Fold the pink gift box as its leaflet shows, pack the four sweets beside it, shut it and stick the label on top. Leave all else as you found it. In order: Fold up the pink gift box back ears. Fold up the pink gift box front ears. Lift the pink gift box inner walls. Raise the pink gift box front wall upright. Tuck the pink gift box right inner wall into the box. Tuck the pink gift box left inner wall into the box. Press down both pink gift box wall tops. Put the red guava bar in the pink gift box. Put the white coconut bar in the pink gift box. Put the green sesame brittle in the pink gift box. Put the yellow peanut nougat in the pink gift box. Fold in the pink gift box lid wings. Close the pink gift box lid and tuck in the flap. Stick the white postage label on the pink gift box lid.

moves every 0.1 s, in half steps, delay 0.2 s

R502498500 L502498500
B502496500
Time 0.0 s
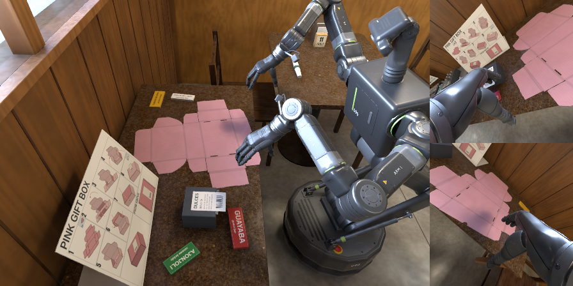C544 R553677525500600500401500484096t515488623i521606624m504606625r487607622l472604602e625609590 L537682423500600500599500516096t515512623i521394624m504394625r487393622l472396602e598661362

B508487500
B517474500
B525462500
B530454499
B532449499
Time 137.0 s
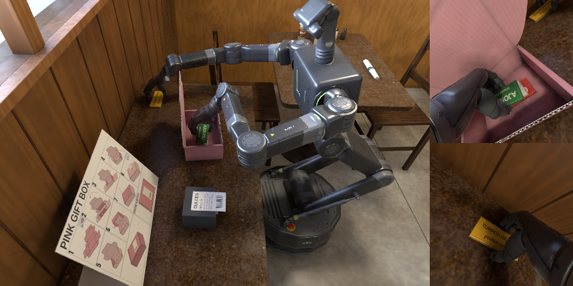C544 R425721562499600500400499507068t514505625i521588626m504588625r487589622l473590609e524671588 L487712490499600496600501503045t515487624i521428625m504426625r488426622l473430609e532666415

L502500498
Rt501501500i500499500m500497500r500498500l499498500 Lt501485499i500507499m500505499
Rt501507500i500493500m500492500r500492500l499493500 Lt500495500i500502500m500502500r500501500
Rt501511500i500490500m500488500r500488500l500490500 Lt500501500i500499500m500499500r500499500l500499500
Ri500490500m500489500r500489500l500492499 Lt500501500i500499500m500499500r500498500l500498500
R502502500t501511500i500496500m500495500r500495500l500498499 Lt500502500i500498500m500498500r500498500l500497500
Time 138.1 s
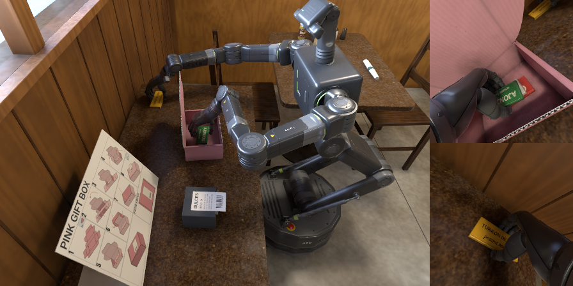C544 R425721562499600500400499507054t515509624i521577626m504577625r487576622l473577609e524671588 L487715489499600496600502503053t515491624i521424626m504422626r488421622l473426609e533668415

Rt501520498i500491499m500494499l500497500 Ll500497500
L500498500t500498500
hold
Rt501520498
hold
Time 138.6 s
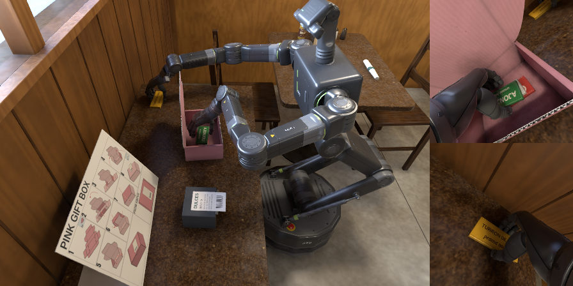C544 R425721562499600500400499507050t515510624i521575625m504575625r487575621l473573609e524671588 L487714490498600496600502503059t515491624i521416626m504417626r488415622l473414609e533668415

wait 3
R512470502500500502500 L509462484504498501500
R527442505499498504500e514476544 L518428463508496502500
R558424507499494506500 L525416434512494502500
R591434506497490504500 L534432411514490503500r500501500e549474408
R610452501495488503500 L533448394518488502500e567484397
R615466496496486501500 L530460390518488502500e581492398
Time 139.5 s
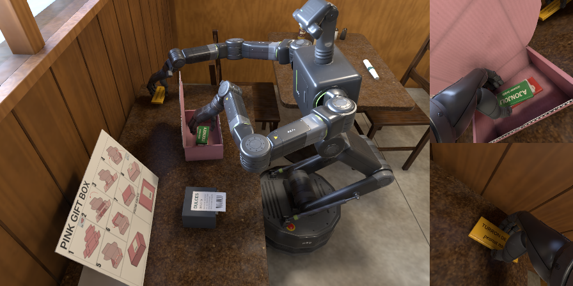C544 R430713563497600499400497505050t515510624i521575625m504575625r487575621l473572609e528668597 L489704483497600501600502505059t515490624i521416626m504417626r488415622l473414609e536664407

R615476484496486501500 L526468387518486502500e593498402
R611478473496486501500 L524472387520486502500t500499500i500501500e604496408
R609478456496488499500 L521474384520486502500e613494414
R601476444498488498500 L519474383520486502500
R588476428498490498500 L517472385522484504500
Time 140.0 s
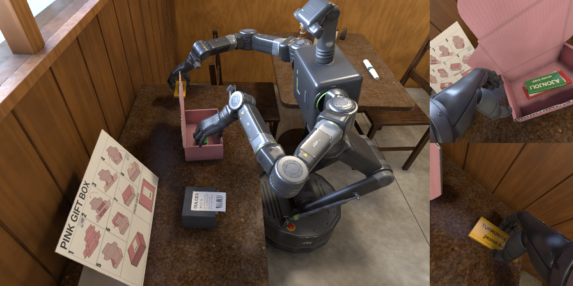C544 R459704561494600496400493494050t515510624i521575625m504575625r487575621l473572609e545666618 L496693455494598517598503517059t515490624i521416626m504417626r488416622l473414609e558661380

R576476415500492498500 L517472385522484504500m500501500l500501500
R562476402500494498500 L516470387522484504500
R550478394501496496500e440498443 L515468395522486504500
R539480387t499519498m500494499e428496423 L509478433514490503500
R529482385502500498500e426496410 L505492474
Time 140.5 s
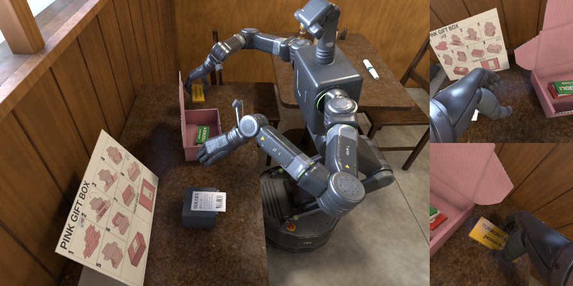C544 R480699542494600495401494487050t515510624i521575625m504575625r487575621l473572609e544666617 L500686426488593534595501531058t515490624i521417626m504417626r488416622l473415610e588658365

R520488388505502497500e426496398
R514488387e434494391
R510490386502504498500e442492382 L502496502
R506490385504504499500e453490379
R501492392504504499500e464490383
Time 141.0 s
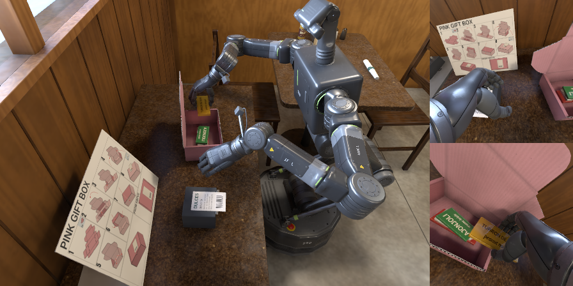C544 R487695512497600497401497487050t515510624i521575625m504575625r487575621l473572609e525665594 L501684417485591539594500535058t515490624i521417626m504417626r488416622l473415610e596657364

R499494402502504498500e476490393
R499496443
R500496480
hold
hold
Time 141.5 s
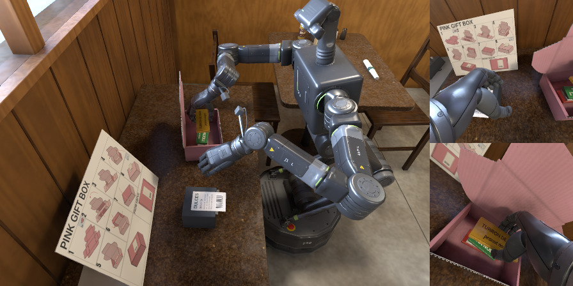C544 R487694486499600500400499490050t515510624i521575625m504575625r487576621l473572609e517662567 L501683417485591539594500535058t515490624i521417626m504417626r488416622l473415610e596656364

hold
hold
hold
hold
hold
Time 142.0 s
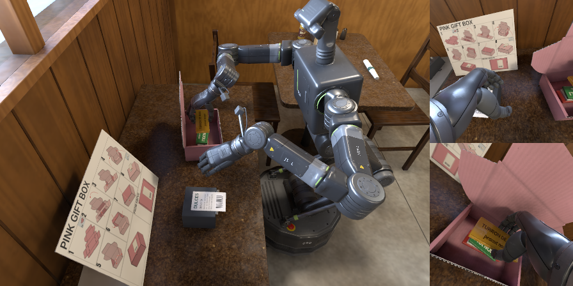C544 R487694486498600500400498490050t515510624i521575625m504575625r487576621l473572609e517662567 L501683417485591539594500535058t515490624i521417626m504417626r488416622l473415610e596656364

hold
L501498504
L501498506
hold
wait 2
R501526504
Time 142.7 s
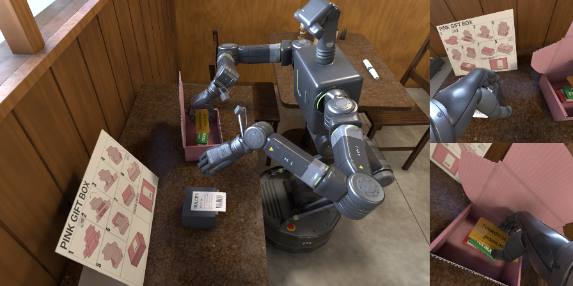C544 R487694486498600500400498490050t515510624i521575625m504575625r487576621l473572609e517662567 L501684418485591539594500535058t515490624i521417626m504417626r488416622l473415610e596657364

R503554505
R503568505500502500500
R501562504
R501552504
R501540504t500515499i500493499m500495499r500499500e504516503
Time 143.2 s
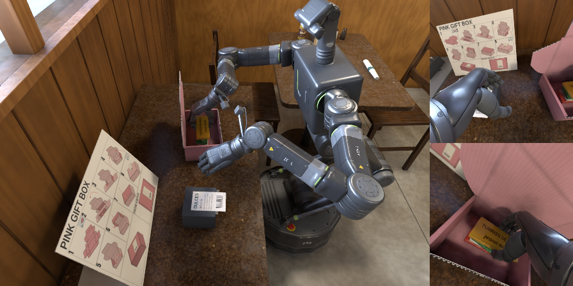C544 R487705486499600500400499491050t515510624i521575625m504575625r487576621l473572609e518668568 L501684418485591539594500535058t515490624i521417626m504417626r488416622l473415610e596657364

R502520502t500505500i500498500m500498500
Rt500499500i500501500m500501500r500501500l500501500
Rt500499500i500502500r500501500l500502500
Rt500498500i500502500m500502500r500502500l500503500 L502498502
Rt500498500i500502500m500503500r500503500l500503500
Rt500495500i500507500m500507500r500508500l500507500
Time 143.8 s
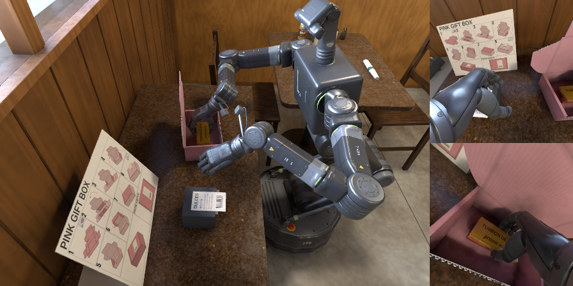C544 R487712487498600500400498491053t515508624i521577626m504577625r487577622l473573609e519672568 L501683418485591539594500535058t515490624i521417626m504417626r488416622l473415610e596657364

Rt500496500i500508500m500508500r500509500l500513500
Rt500499500i500507500
Rt500502500
Rl500502500
Rt500502500m500501500
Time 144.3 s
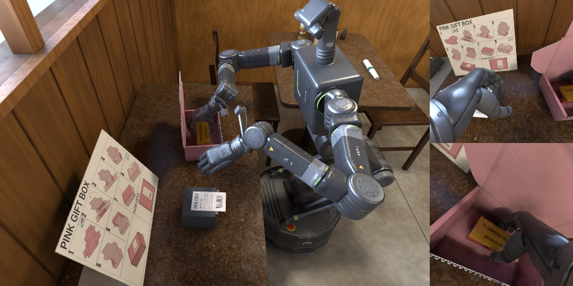C544 R487712487498600500400498491066t514504624i521585626m504585625r487586622l473587609e519672568 L501684418485591539594500535058t515490624i521417626m504417626r488416622l473415610e596657364

hold
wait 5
R502458502 L493494507509490506500
R501420504t501501500 L482492511516480511500
R502398519496502501500 L477492512520474514500
R503406537490506500500r500499500l500499500e499458535 L477492512519472516500
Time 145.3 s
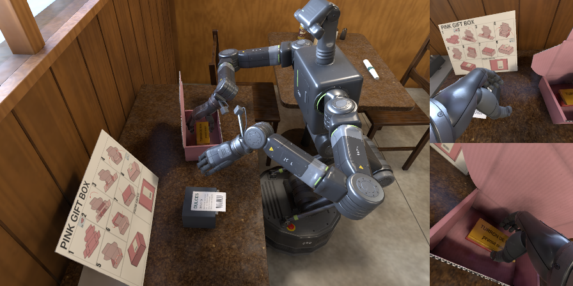C544 R487707487498600500400498491065t515507624i521586626m504586625r487587622l473589609e518671568 L499683418481589542592501540058t515490624i521417626m504417626r488416622l473415610e596657364

R501424567480510500500t500505500i500498500m500498500 L477492512519472516500
R500444594471514500500t500502500r500498500 L475492513520474514500
R501464608467516500500t500505500i500498500l499499500 L475492513520474514500
R501474610465516499500t500511500i500494500m500497500 L473492513520472514500
R500478606465516499500t499500500i500499500m500499500l500499500e569516617 L469494514518472514500
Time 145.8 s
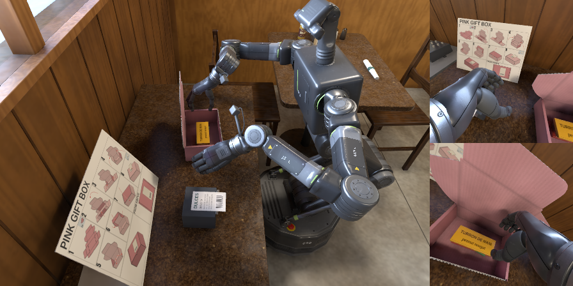C544 R487687502497599484400497500060t515510624i521585626m504585625r487585622l473588609e520664582 L492681421459576550579503561058t515490624i521417626m504417626r488416622l473415610e594659364

R498480604465518501500t500498500r500499500l500499500e580510614 L460494515518470514500e451516513
R496482595467520504500t500494500i500502500 L447494518514468513500e431518521
R494486584471522504500 L435494522510468510500
R487488575473526505500 L422498523505468505500
R484492562474526507500m500499500 L422498521502470500500
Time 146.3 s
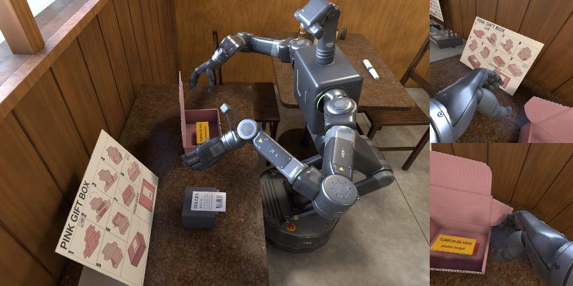C544 R486682527490589455402497517057t515511624i521583626m504583625r487584622l473586609e539668612 L480680425438563546560501580058t515490624i521417626m504417626r488416622l473415609e583663367

R482494551476528509500 L450496515500482500500
R483494546476528509500 L482496507
R482494539478530510500
R477496536480532510500
R469498531482532509500
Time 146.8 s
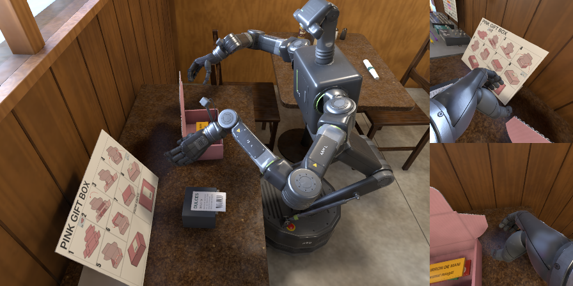C544 R480680541471576441409497541058t515510625i521583626m504583625r487584622l473586609e554670624 L466679429430562537546500589057t515490624i521417626m504417626r488416622l473415609e564667377

R464498526482532509500
R453498511484534507500
R440498496489536506500e446526455
R427498475493534505500e424526430
R423496465497532504500e418522419
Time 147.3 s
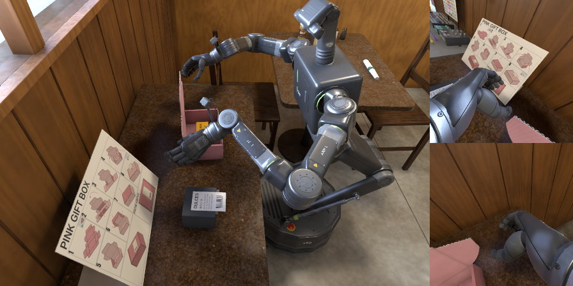C544 R469680547448563442425500566058t515510625i521583626m504583625r487584622l473586609e554674623 L467679429430562537546500589057t515490624i521417626m504417626r488416622l473415609e564668377

R451498472500520500500
hold
hold
hold
hold
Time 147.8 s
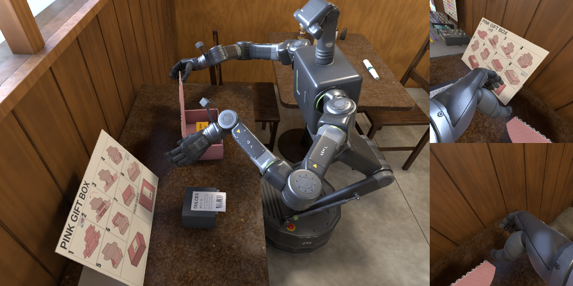C544 R456679542438562451438500579058t515510625i521583626m504583625r487584622l473586609e540678609 L467680428430562537546500589057t515490624i521417626m504417626r488416622l473415609e564667377

hold
R500498500
hold
hold
hold
hold
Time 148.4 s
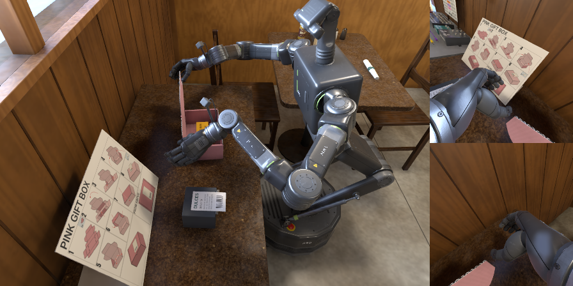C544 R456679542438562451438500579058t515510625i521583626m504583625r487584622l473586609e540678609 L467679428430562537546500589057t515490624i521417626m504417626r488416622l473415609e564667377

hold
L502498498
hold
L502498498
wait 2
R500500490 L498498508
R498500477 L497498516500498500500
R504500478500498500500 L504500519
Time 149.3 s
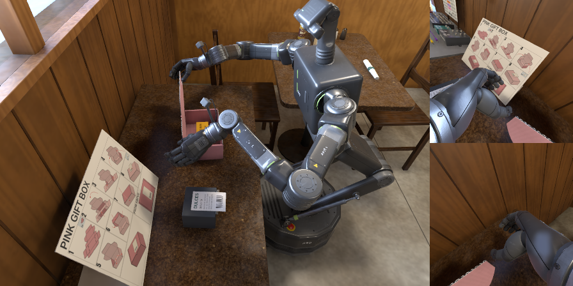C544 R456679542438562451438500579058t515510625i521583626m504583625r487584622l473586609e540678609 L467679428430562537546500589057t515490624i521417626m504417626r488416622l473415609e564667377

R515498485 L515498517
R528498491 L526496515
R535498489t500497500i500502500m500502500r500502500l500502500 L531496518t500504500i500498500m500498500r500498500l500498500
R542498484t500494500 L536498523t501507500e502496498
R543500478500498500500i500501500r500501500l500501500 L537498532500504500500i500499500m500499500r499500500l500499500
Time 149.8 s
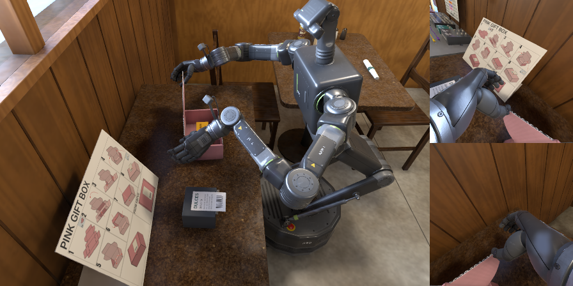C544 R459680538438562451438500578053t514515624i521583626m504583625r487584622l473586609e538679607 L469680432430562536545500589053t514485624i521417626m504417626r488416622l473415609e563668378

R539500467500484500500t502485500i500503500m500504500r500503500l500502500 L531498541500518500500t503515500i500497500m500496500r500497500l500497499
R528502461500470500500t503487500i500499500m500499500r500499500l500499500 L519500547500532500500t504513500i500501500m500500499r500501500l500501500
R516500460500462500500t503484499i500504500m500504500r500503500l500502500e513494519 L508500544500538500500t504516500i500496500m500496500r500496500l500499500
R510498459500460500500t503488499l500502499e509490516 L502498543500538500500t503512499m500497500
R506496458500460500500i500503500 L497498544500538500500m500497500
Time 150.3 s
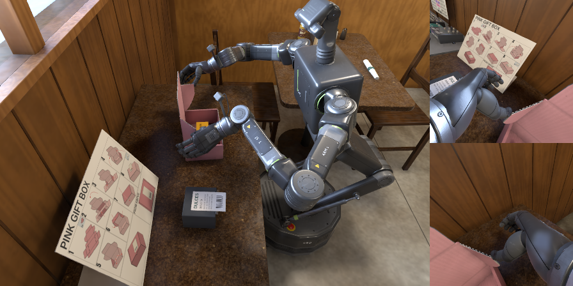C544 R468680532446562443428500569064t514507624i521585626m504585625r487586622l473588609e540680609 L477680440436562546558500581063t515493624i521415626m504415625r488414622l473412609e565668376

R505496456500462500500t502499500i500500499m501500500l500501500 L495496544500538500500t501501500i499500500m500500499r500500499l500498500
R502496458500462500500t501508501i500497500m500497500 L493496544500538500500t501492501i499504500m500503500r500501500
R500498457500462500500t502521500i500491500m500494499r500496500l500496501 L490496541502538500500t501479500i499510500m500506500r500504500l500502500e496490501
R498498459500462502500t502533497i499484500m500490499 L490498541502540500500t502468497i500516499m500509499
R496498458500460502500t503535493i499481498m500488499r500494500l500494500 L488498540500540500500t502465493i500519498m500512498r500506500l499504500
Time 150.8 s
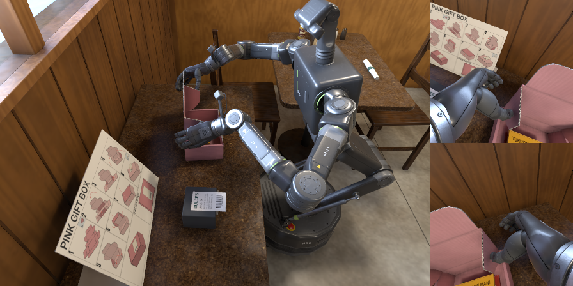C544 R469680520469562428408500540066t514506625i521587625m504587625r487589622l472591609e541678611 L476680452455562564582500557066t515494625i521414626m504413625r487412621l473411609e567667375

R496500460500460500500t500492500i500502500m500499501 L488500538500540500500t500508500i501498500m500501500r500504500l499501499
R495498462498460500500i501504500m500500501r500494500l499497500 L489498537500540500500t499519502i501495500m500500501r500506500l499503499
R501500453498456500500t500473504i502503501l500497500 L491500547502544500500t500527504i502495501l499502498
R493498472500462500500t501493501i501497500m500497500r500498500l500497500 L488498532500538500500t501508501i501499500m500502500r500502500l499493498
R496496481500476500500t501507500i500498500m500499500r500494500l500493500 L493498523500524502500t501493500i500503500m500501500r500505500l499497499
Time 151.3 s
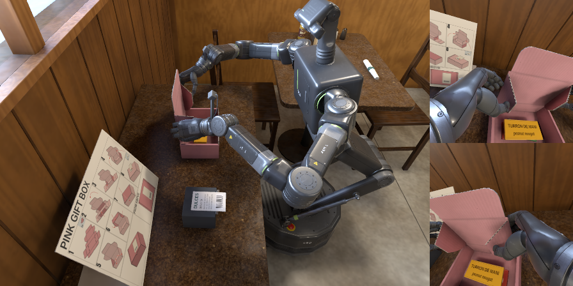C544 R469680509496562421400500505048t514516624i521579625m504579625r487581622l472583609e539676609 L473680461481562576597500524047t514482624i521420625m504421625r487419622l473420611e564665377

R499496485t501515499i500496500m500499500 L498498520t502474496i500511499m500504499l500504499
R503498482t501516498l500496500 L502498523t503461489i501519497m500508498
R504500480t500514498i500497499m500499499l500498500 L499500524500504500500t505455484i502524496m500510498
R504502480t500513498i500495499m500496499r500497500l500497500 L499500524i502520496m500509498r500503500l500504500
R504504478t500512498i500495499m500496499l500497500 L501498525t502489495
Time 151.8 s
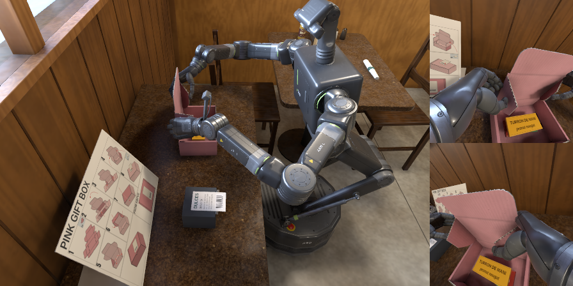C544 R467679507506560421400500492042t516520624i521575625m504577625r487574622l472576609e536676606 L471680464490562578599500512017t516460619i518429623m504427624r487425622l473423609e560665379

R507504477t501512498i500495500m500496500r500497500l500497500 L503496525t501493498i501513497m500509498r500504500l500504500
R503502482t501513498i500495500m500496500l500499500e488492487 L500498518t503496501i500515496m500508499r500508500l500508500
R503500486t501513497i500495499m500496500r501497499 Lt503493498i500516495m500508499r500509500l500509500
Rt500512497i500494499m500495500r501497499l500499500 L501500515t504494498i500515495m500506499r500508500l500509500
R507502487t500510497i500494499m500495500 Lt504493498m501507499r500506500l500506500
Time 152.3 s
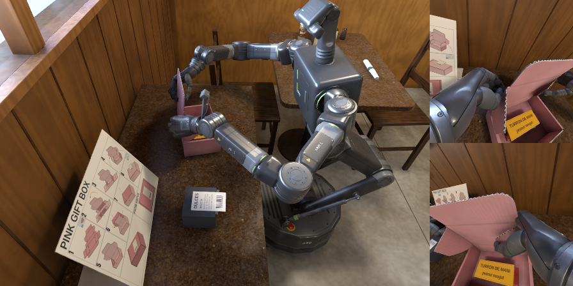C544 R466679505507560420400500491023t516532623i521567625m504572624r487572622l472574609e535676604 L470679466492562578599500510000t514443613i521439623m504438622r487432622l473430609e558665381

R507502487t500509498i500493499m500495500r500497500 L501502515t505490496i499516495m501508498
Rt501508498i499491498m500494499r500497499l500499500 Lt505489495i499514495
Rt501507498i499490497m500494498r500496499 Lt505493498i499512496
Rt501507498i499489497m500493498r500496499l500499500 L504500513t504500502i499507498m500507498
Rt501508497i500488497m500493498l500499500 Lt502507504i499503500m500505499r500504500l500504500
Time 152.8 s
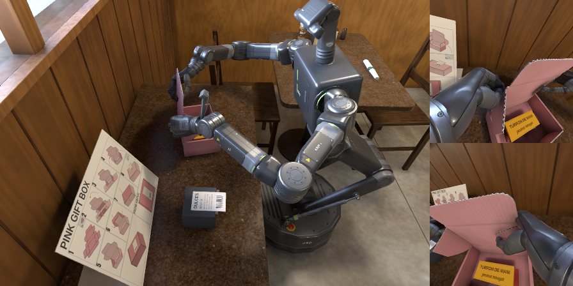C544 R465679505506560420400500492009t516542621i521564624m504567625r488569621l472573609e535675604 L469679466492562578599500510000t514441614i522444623m504438624r487439622l473437609e558665381

Rt501512495 Lt501513506i499500501m500502500
R504502499t502515494i500490497m500494498r500497500l500499500 L504498501t500518507i500497502m501501500r500503500l500503500
R504502499t502516494
Rt502517493i499489496m500493498r500496499l500498500 L506500501
Rt503519492i499489496r500495499 Lt502495498i499506498m500503499
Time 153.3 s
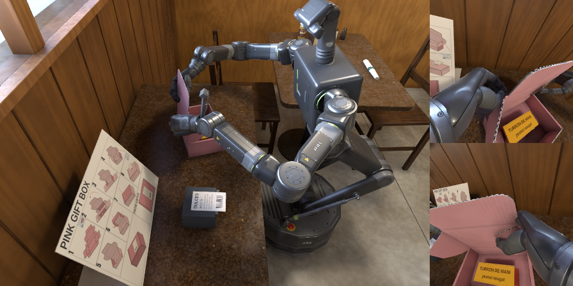C544 R467679503507561421400499490008t516540622i521560624m504564625r488568621l473572609e534675603 L470680468492562578600500510000t513452619i522441625m504441625r487443622l473441609e557665382

Rt503521491i499489496m500492497 Lt504481491i499513495m500506498
Rt503522490i499488496 Lt505476488i499515494m500507497
Rt503523490 Lt503484492i499510496
Rt504523489i500486494m501491496r500495499 Lt502494497i498506497m500502499
Rt504524488i500485494m501490496l500498500 Lt501503501i498502500m500500501
